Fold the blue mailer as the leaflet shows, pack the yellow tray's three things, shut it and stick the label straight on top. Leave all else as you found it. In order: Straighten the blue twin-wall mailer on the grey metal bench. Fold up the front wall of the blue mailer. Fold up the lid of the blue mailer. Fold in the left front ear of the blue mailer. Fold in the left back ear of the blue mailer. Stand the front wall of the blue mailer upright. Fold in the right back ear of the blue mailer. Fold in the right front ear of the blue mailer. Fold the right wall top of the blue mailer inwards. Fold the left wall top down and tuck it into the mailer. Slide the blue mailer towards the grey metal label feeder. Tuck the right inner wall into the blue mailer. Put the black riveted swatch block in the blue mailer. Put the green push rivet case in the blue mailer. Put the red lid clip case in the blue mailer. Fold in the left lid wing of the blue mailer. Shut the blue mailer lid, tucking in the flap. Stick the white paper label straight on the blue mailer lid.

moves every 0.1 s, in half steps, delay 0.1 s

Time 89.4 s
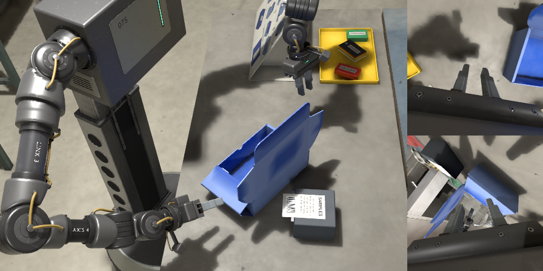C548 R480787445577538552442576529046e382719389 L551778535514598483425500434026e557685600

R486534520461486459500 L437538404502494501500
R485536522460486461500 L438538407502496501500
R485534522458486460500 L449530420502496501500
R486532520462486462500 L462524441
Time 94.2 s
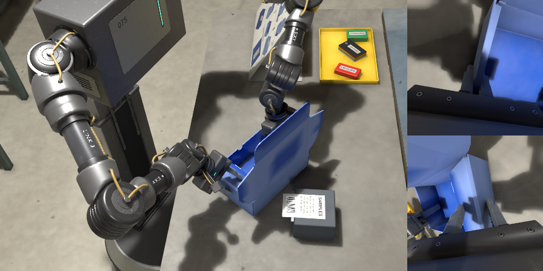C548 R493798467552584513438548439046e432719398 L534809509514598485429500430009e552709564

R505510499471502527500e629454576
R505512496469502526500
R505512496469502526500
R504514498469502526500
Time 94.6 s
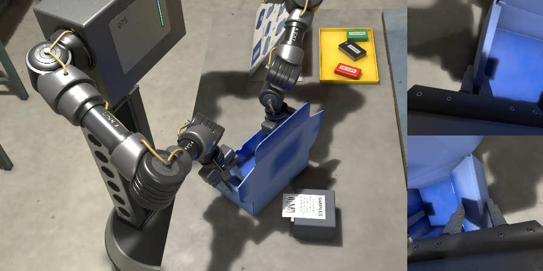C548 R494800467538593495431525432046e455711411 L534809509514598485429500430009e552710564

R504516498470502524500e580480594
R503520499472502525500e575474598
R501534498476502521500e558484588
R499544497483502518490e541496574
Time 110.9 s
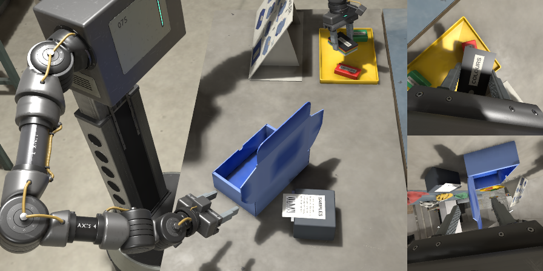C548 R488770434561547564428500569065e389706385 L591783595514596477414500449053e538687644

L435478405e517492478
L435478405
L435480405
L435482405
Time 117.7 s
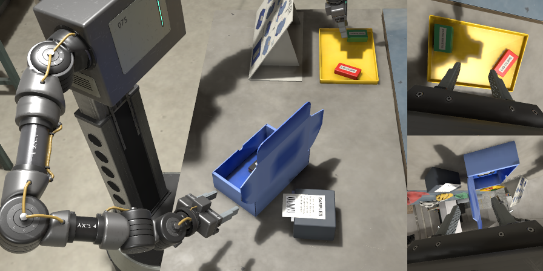C548 R488770434561547564428500569065e389706385 L600786622527596495481500402058e533687650

L558536596501488498500e529516466
L549530579501490498500e527520465
L538520559501492498500e522518469
L519512532
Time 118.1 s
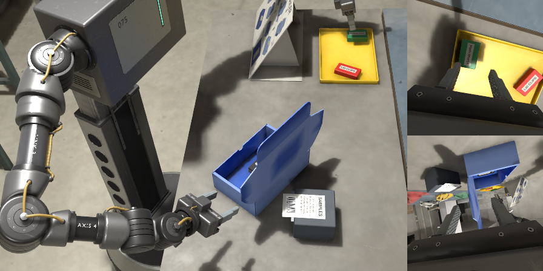C548 R488770434561547564428500569065e389706385 L611793639527596496488500401058e538691644

hold
hold
hold
hold
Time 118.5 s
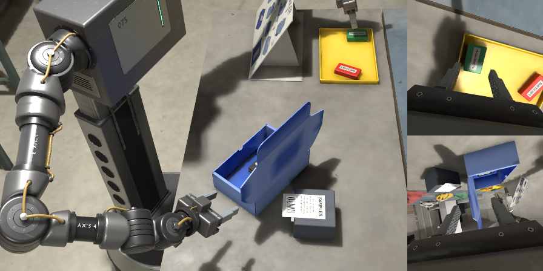C548 R488770434561547564428500569065e389706385 L612794642528596497490500401058e540693642

L504510498
L508520498
L516534496500502500500
L521542496
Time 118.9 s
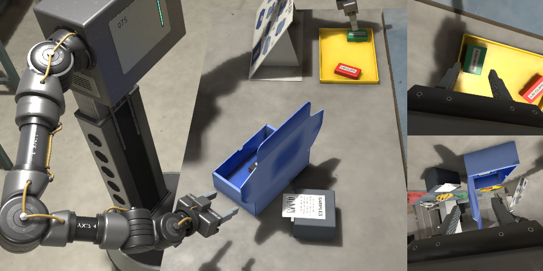C548 R488770434561547564428500569065e389706385 L613796642528596497489500401058e540694640

L518540497500502500500
L514532496
L506524497
L501524498
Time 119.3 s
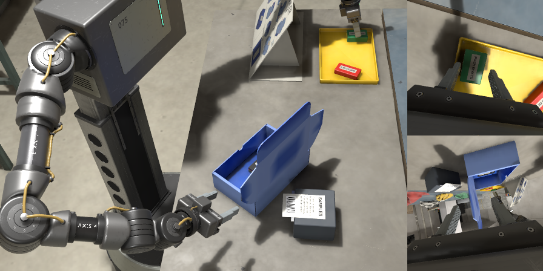C548 R488770434561547564428500569065e389706385 L616803641527596496488500401058e544701633

L499524502
L499524502
L500516500
hold
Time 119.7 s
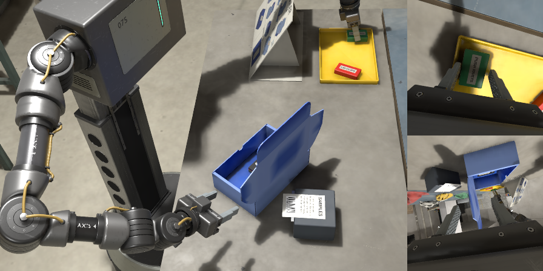C548 R488770434561547564428500569065e389706385 L616808641527596497488500401058e544706631

hold
L500498500
hold
L500506500
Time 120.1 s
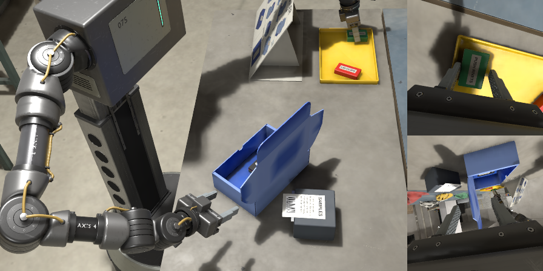C548 R488770434561547564428500569065e389706385 L616808641528596497488500401058e544706630

L500516500
L500518500500500500497
hold
L500504500500500500497
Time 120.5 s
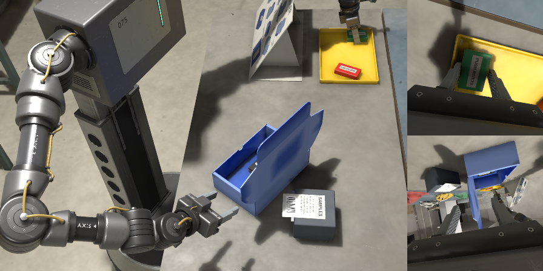C548 R488770434561547564428500569065e389706385 L616811641527596497488500401055e544709629

L500500500
L500500500500500500497
hold
L500500500500500500497
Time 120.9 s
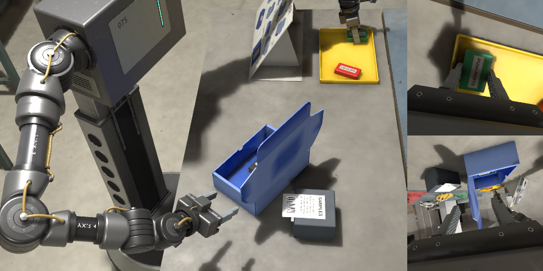C548 R488770434561547564428500569065e389706385 L616811641527596497488500401050e544710628

hold
L500500500500500500497
L500500500500500500497
L500500500500500500497
hold
L500488500
L500466500
L500436500500500500497
L497408501
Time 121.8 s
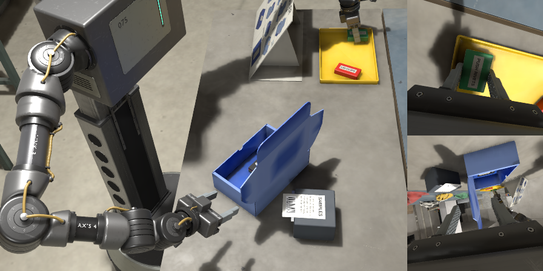C548 R488770434561547564428500569065e389706385 L617809641527596497488500401050e544707630

L498400499
L497414501
L500446500
L500476500
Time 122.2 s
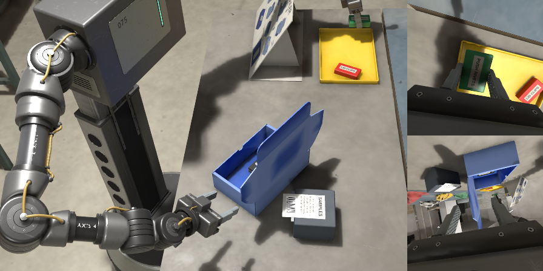C548 R488770434561547564428500569065e389706385 L616792641528596496488500401050e542693638

L501494498
hold
hold
hold
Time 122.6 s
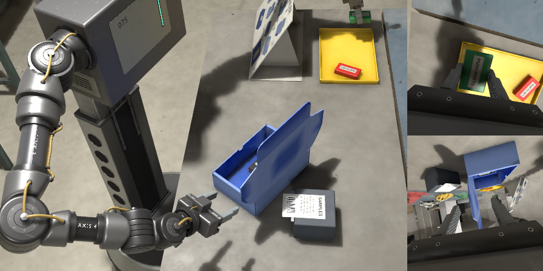C548 R488770434561547564428500569065e389706385 L616789641527596497488500401050e542692639

hold
L489494482500502500500
L475488460500504500500
L455478433500508500500
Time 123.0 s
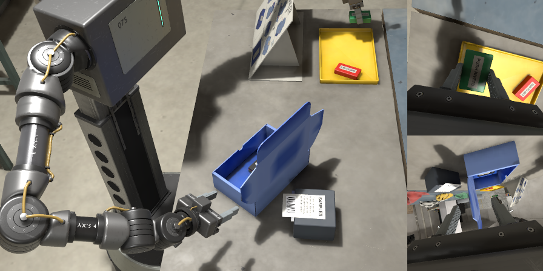C548 R488770434561547564428500569065e389706385 L616789640527596496488500401050e541691640

L441472413500510500500
L436468403500512500500
L433470399500512500500
L435470400500512500500e489484515
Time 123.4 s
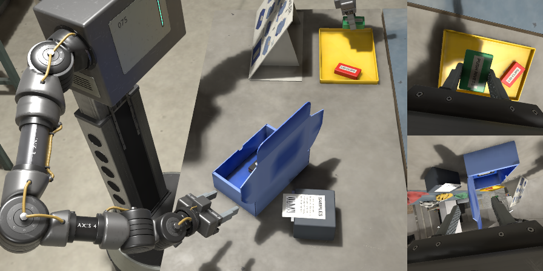C548 R488770434561547564428500569065e389706385 L606784625527596495482500402050e536687647

L435470400499510502500e497484505
L435470400499510502500e506488497
L433472399499512502500e511492488
L435472400500512500500e516488479
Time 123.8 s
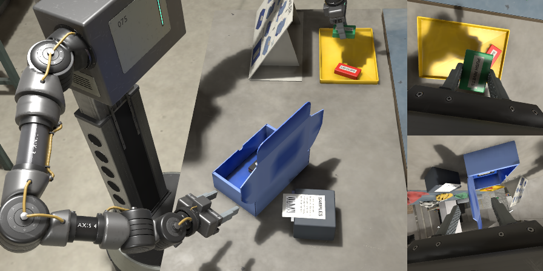C548 R488770434561547564428500569065e389706385 L593778606527596493475500403050e535684649

L435470400499512502500
L435472400499510502500
L436472403499510502500
L436472403500512500500
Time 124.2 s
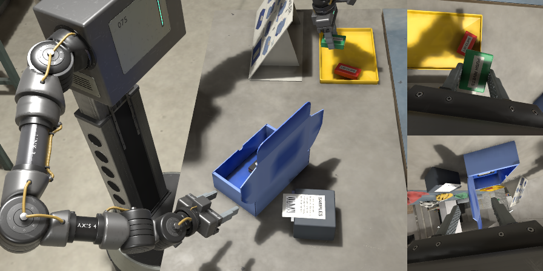C548 R488770434561547564428500569065e389706385 L581772587526596491468500405050e539682644

L434472402500512500500e544480431
L435476400500512500500e546476420
L435484400499510502500e547474407
L435492400499510502500e545484397
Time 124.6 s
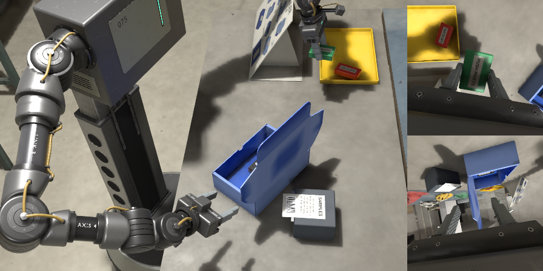C548 R488770434561547564428500569065e389706385 L568767568526596489461500408050e546678632

L436500403501510503500e542490390
L436508403500512500500e538500381
L434518402500512500500e532506371
L434522402500512500500e524508366
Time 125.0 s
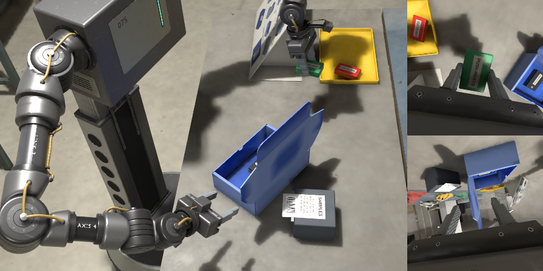C548 R488770434561547564428500569065e389706385 L556767549525596488454500411050e555676611

L434528402499512502500e515516361
L435528400499512502500e505516362
L435528400499510502500
L434528402500510500500
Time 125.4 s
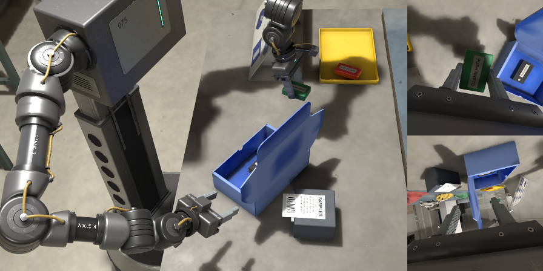C548 R488770434561547564428500569065e389706385 L543772530523596486448500415050e558678584

L434528402500510500500
L434528402500512500500
L434528402498512499500
L436528403498512499500
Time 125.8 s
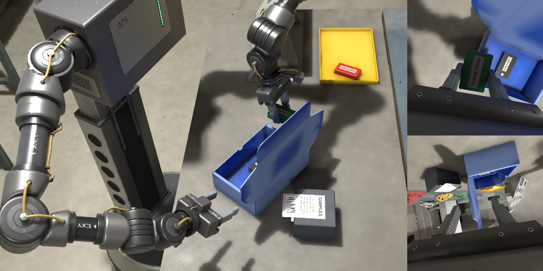C548 R488770434561547564428500569065e389706385 L531778511522596485442500419050e554684559

L436528403498510499500e452522394
L436528403499510502500
L434528402500512500500
L436530406500512500500
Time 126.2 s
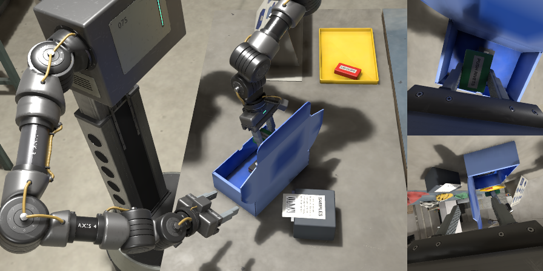C548 R488770434561547564428500569065e389706385 L518783491521596483436500423050e545689538

L440534412500510500500
L457552438
L476572465497504501500
L493590489
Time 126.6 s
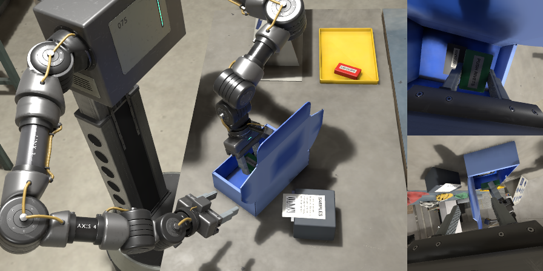C548 R488770434561547564428500569065e389706385 L507791475520596482431500427050e534696523

L499594497
L501580503
L501556503500500500508
L501530503
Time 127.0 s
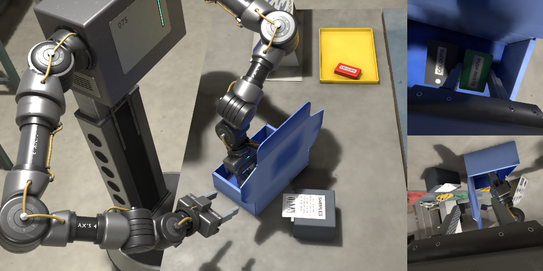C548 R488770434561547564428500569065e389706385 L506808473519596481431500428050e530709523

Le496500495
hold
hold
hold
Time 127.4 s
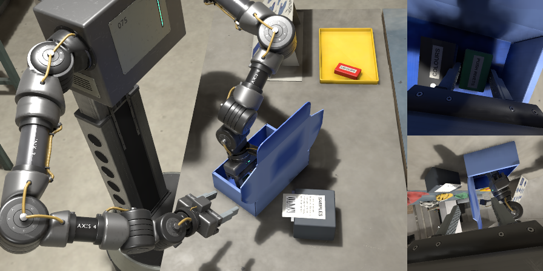C548 R488770434561547564428500569065e389707385 L506811473519596481431500428058e529711523

L500476500
L500450500
L500416500
L504402505501500498508
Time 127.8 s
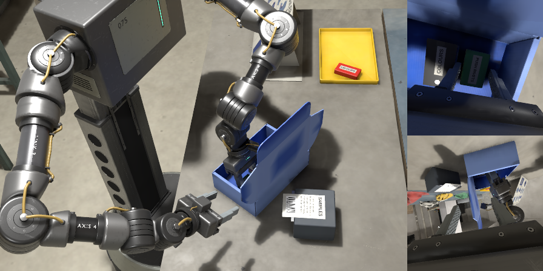C548 R488770434561547564428500569065e389706385 L506805473519596481431500428058e530708523

L518410524
L537432549500498500500
L557460577500496500500
L568478590500496500500
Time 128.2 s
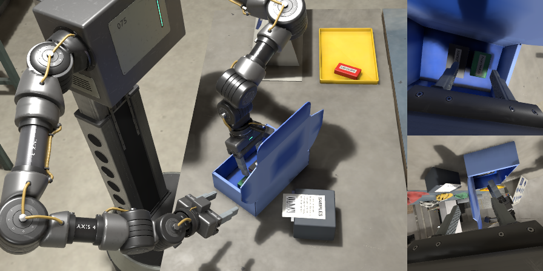C548 R488770434561547564428500569065e389707385 L510790479520596481431500427066e536696526

L572486599500496500500
L572486599500496500500e557476602
L571486598500496500500
L570486595502496501500
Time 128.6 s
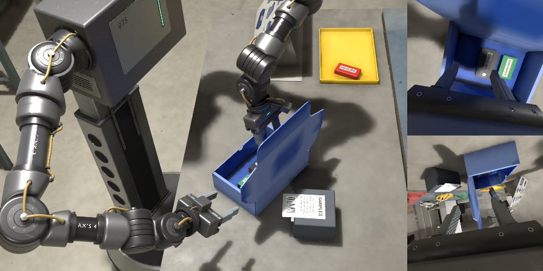C548 R488770434561547564428500569065e389706385 L524786498521596481433500426066e548692544

L572486596502494501500
L573486597
L571488598500496500500
L571486598500496500500e516482636
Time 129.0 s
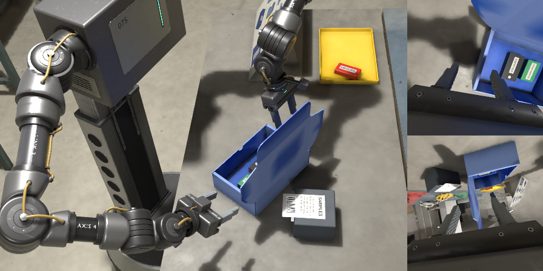C548 R488770434561547564428500569065e389706385 L538784516521596482435500424066e557688567

L571486598500494500500e507478633
L572486596
L572488596500496500500
L573486597501496498500
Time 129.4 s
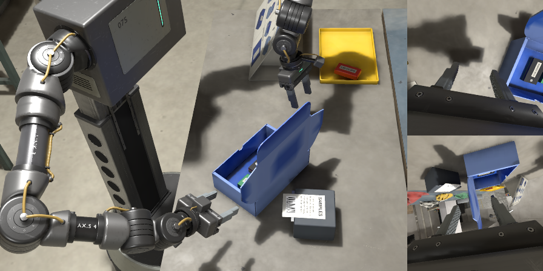C548 R488770434561547564428500569065e389706385 L551781535521596483437500422066e558685594

L572490596500496500500
L570496595500496500500
L571502594500494500500
L570510595e464500583
